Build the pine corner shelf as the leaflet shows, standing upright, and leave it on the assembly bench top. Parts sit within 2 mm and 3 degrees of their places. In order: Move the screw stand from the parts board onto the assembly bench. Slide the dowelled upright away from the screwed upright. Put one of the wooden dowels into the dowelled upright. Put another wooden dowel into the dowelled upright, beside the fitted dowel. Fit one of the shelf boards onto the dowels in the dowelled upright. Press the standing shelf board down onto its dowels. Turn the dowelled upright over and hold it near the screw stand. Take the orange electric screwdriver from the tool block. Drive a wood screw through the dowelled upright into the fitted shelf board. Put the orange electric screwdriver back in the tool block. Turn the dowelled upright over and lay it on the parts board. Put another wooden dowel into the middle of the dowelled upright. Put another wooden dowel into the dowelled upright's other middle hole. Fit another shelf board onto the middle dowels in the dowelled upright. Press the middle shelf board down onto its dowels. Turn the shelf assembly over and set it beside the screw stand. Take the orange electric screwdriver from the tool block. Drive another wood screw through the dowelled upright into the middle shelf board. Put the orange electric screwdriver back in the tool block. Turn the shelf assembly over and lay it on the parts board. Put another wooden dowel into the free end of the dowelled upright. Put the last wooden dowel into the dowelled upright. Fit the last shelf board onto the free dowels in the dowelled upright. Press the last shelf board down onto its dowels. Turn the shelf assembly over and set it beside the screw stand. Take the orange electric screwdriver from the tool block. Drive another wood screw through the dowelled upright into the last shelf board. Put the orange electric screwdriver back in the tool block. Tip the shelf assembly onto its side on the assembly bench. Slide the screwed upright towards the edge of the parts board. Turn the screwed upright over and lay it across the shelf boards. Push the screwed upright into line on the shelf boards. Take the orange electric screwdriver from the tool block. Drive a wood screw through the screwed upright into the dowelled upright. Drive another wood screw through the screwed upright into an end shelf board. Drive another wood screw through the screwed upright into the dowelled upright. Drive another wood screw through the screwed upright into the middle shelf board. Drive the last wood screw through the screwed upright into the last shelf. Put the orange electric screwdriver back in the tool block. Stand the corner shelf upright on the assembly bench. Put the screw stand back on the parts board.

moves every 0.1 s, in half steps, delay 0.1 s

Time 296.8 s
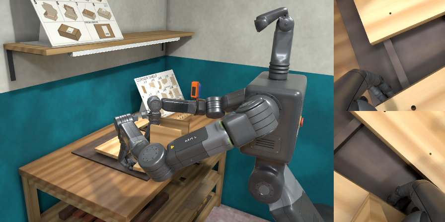C520 R496665569555577468430564532038t515520624i524575625m506572625r490540567l479539559e564617588 L475665525565576493570437468038t515480624i524426625m506428625r490460566l479461560e496617449

Rt500503500i501500500m500498500 Lt500497500m500501501
Rt500505500i500501500m500496500 Lt500495500i500499500m500503501
R504498499 L504500499m500504500
Rt500504500i500501500m500496500 L504496499t500496500m500505500
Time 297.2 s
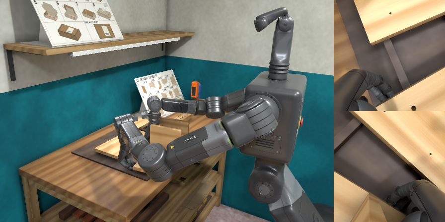C520 R496666569555577467430564532034t515523624i524574625m506570625r490540567l479539559e564617588 L475665525565575493570436468034t515477624i524426625m506430625r490460566l479461560e496617449

R504496499t500504500m500501500 Lt500496500m500505500
Rt501500500m500499500r500500499 L502494499t499500500i500501500m500501500
R502494499t502520494i499489498m499490496r500500498l500500499 L500494500t502480494i499511498m500509496r500499499l500500498
Rt505539482i498478494m499479491r500500497l501500497 L500492500t505460482i498522494m499519490r500500497l500500497
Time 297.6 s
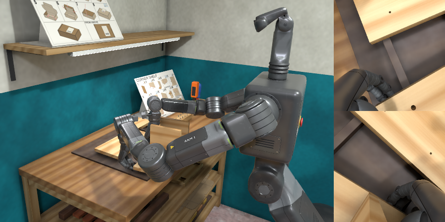C520 R496665569556576467430564532031t515526624i524575625m507569625r490540566l479539559e564617588 L475665525566575493570436468030t515474624i524425625m506433626r490460566l479461560e496617449

Rt507550470i497471490m499473486r500500497 Lt507450470i497528490m499527485
R500498500i497477492m499476487r500500497l501501497 L501496502501500502500t507453471i498525491r500500497l501500497
Rt507550469m500477488r500500497l501501498 Lt507452470i498524491m499527485r500500497
R501508504i498482494r500500497l500500498 L498504501l501499498
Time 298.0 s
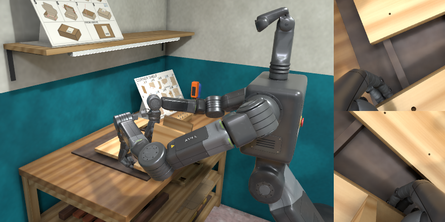C520 R496663568556576467431565532017t515531623i523564623m503562623r490540563l479539556e563616588 L476663525566574493569435468017t515467623i523434624m504437624r490460563l479461557e496616450

Rr500500497l500500498 Lt506454471r500500497l500500498
R501506504i499481493m502478487l500500498 L501502502l500500498
Rr500501497l500501498 L501500502
R501506504504500505500 Lr500499497l500499498
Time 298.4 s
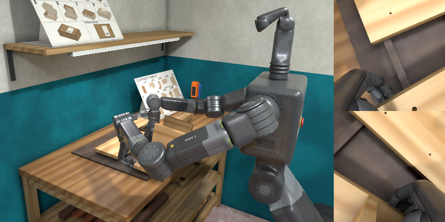C520 R496663568557575467431566531016t515532623i523564623m503562624r490540560l479540554e563616588 L475664525567574493569435468016t517467623i524434624m507438625r490460560l479460554e496616450

R501506502t506547470l500501498
Rr500501498
hold
R498504501 L499498503r499499499l500499499
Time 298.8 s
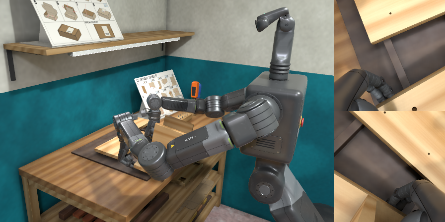C520 R496663569556576467431565532016t516532623i523564623m508562624r490541557l478541551e563616588 L475663525567574493569435468015t517466622i524434624m507438625r490459557l479460552e496616450

R494486502504498507500r499502499l500501500 L497480503504498507500
R489462504506496511500 L495458504506496511500
R485440505508496516500 L494434502508496516500t505457472m498527483r500498499e486476477
R483426506509496520500t505542473m497477486 L496422501509496520500t505460474i496523491
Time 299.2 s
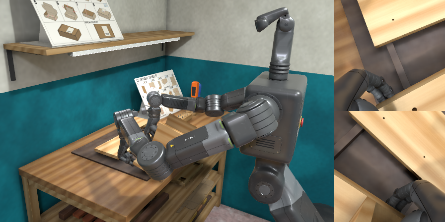C520 R495658569555578469429563532011t516536621i523563623m508562624r490543556l478542551e563615589 L475658525564577495572438468012t516462622i524435624m507437625r490458556l478459551e495615449

R491416503511498526500 L500416500510498524500
R496410501512498530500 L504416499511500526500
R502412499513498532500t506545472i497478492m497472485 L506418498514500529500i499520492
R503416501514500533500 L506424498515498531500
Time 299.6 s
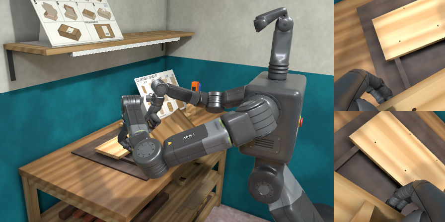C520 R493643570541588477419546535009t515537621i523562623m507561623r490543556l478542551e565612594 L473642526550587502582454465010t515463622i521438623m505439623r490457556l478459551e493610443

R504426501514500533500 L504432499513498532500t506458472i499517493m499524486
R504434499514500533500t507545470m497472484e517486526 L502438499513500532500
R504444499513500532500t508547468 L502448499513500532500t507456471i498513495m499522489
R502444499513500532500 L502452499513500532500
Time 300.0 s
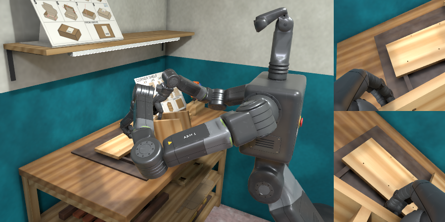C520 R492629570518597486410522538009t514536623i523560624m507560624r490543556l478542551e570610599 L473629526528595512590479461010t515465623i522440622m507441622r490457556l478459551e492607438

R500448500515500531500 L502456499513500532500
R500454500515500531500 L502460499515500531500
R502458499513500532500 L501462497515500531500e501494478
R503458501513500532500 L502462499513500532500e501496478
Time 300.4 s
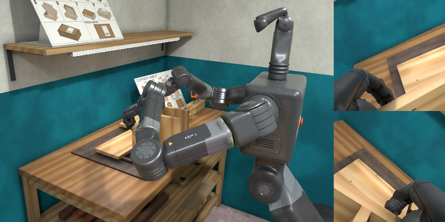C520 R491620571494600497408496539009t515535623i523560624m507560624r490543556l478542551e573609603 L472620526505597522592505460010t515465622i521440622m506440622r490457556l478459551e492606433

R503460501513500532500 L502462499513498532500e501496485
R503462501513500532500 L502464499513498532500
R502462499513500532500 L500466500512500530500
R502462499512500530500 L500466500514500529500
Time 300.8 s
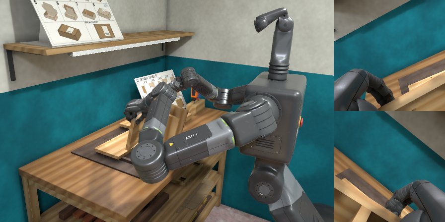C520 R490613571471596506412471537009t515535623i523560624m507559624r490543556l478542551e578610605 L471613527482593531588530462010t515464622i521440622m506440622r490457556l478459551e492605429

R502468499511500526500 L502470499513500525500
R502474499509500520500 L502476499509500520500
R504482499504500511500 L502486499504500511500
R504490499501500504500
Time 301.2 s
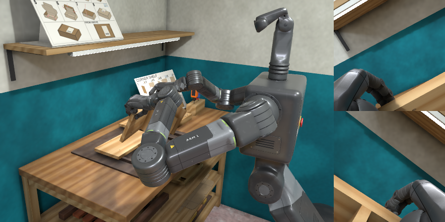C520 R489607571456589513418454534009t515535623i523560624m507559624r490543556l478542551e581612607 L470607527467586538581547465010t515464622i521440623m506440622r490457556l478459551e493606427

hold
R502496499
R505494502 L504498501
R515494518500502500500 L511498520
R527494542i498482492e538492525 L521496542
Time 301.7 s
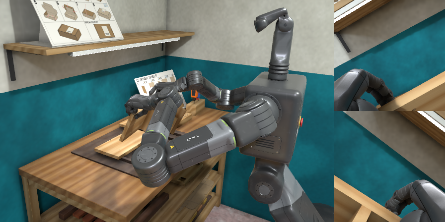C520 R489607571455588513418454534009t515535623i523560624m507559624r490543556l478542551e581612607 L470607527466586538581547465010t515464622i521440623m506440622r490457556l478459551e493607427

R537496564500504500500e561490536 L531496566500502500500
R544496580e575488540 L538496580500504500500
R548494585500504500500e583486539 L541496588502504499500
R551494586500506500500e588482535 L543498589501504497500
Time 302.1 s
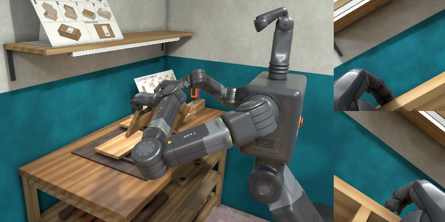C520 R495607583456588514419454536009t515535623i524560624m507559624r490543556l478542551e593610613 L475607540467586539580547464010t515464622i521440623m506440622r490457556l478459551e492608441

R551492586e591476530 L543494589500504500500
R550494584500504500500e592472528 L543496589500504500500
R549494582500506500500e586468521 L541498588500504500500
R549494582500506500500e586466515 L540496586502506499500t506456470i500514495
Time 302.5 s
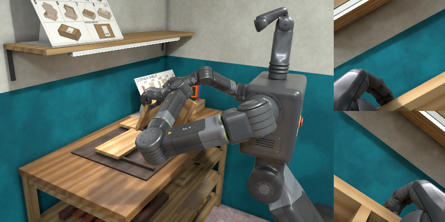C520 R506607602456589515420454539009t515535623i524560624m507559624r490543556l478542551e612606620 L484607559469586540579547461010t515464622i521440623m506440622r490457556l478459551e493608461

R548494583e584462509 L540496586
R548492583503504501500e582458506 L540496586502504499500
R546492579503506501500e573456503 L539496584500504500500
R544494572500506500500 L537496576500504500500e525472566
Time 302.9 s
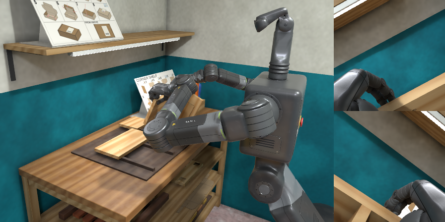C520 R516607621457588517422454541009t515535623i524560624m507559624r490543556l478542551e629598622 L492607579470586541578547459010t514464622i523440623m506440623r490457556l478459551e499606479

R535494558 L529496560502504499500e515460550
R525492542500502500500 L521496543e510462535
R513492519 L511496520e504474518
Le503490508
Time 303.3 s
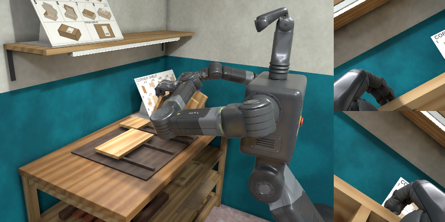C520 R523607635457589518423454544009t515535623i524560624m507559624r490543556l478542551e640590622 L499607593471586542577547457010t514464622i524440623m506440623r490457556l478459551e503599490

hold
hold
R503494497 L501496497500502500500
hold
